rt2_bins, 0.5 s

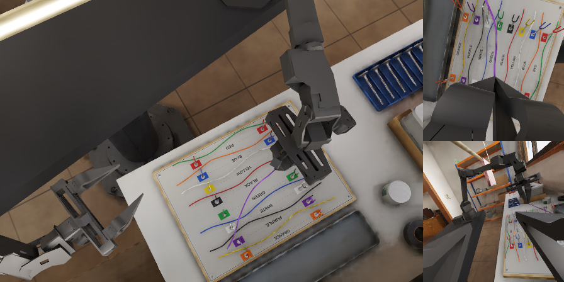R 373 -92 1014, -3 100 -4, 100 3 -8, 66. L 512 164 933, 3 -25 -97, -98 17 -8, 0. Camera 578 -54 1692, -24 18 -95, 63 78 -1

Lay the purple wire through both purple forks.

0 128 128 128 128 128 128 0 128 128 131 127 128 128 255
